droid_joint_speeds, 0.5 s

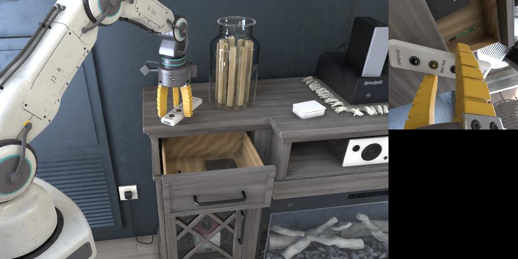R joints -5 45 76 59 57, 564 41 242, 0 0 -100, -79 -61 0, 63. Torso joints 459. Camera -72 -515 694, 68 52 -52, 61 -80 -1

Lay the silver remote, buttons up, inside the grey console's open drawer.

[0.30, -0.13, 0.41, -0.29, 0.32, 0.47, 0.000]
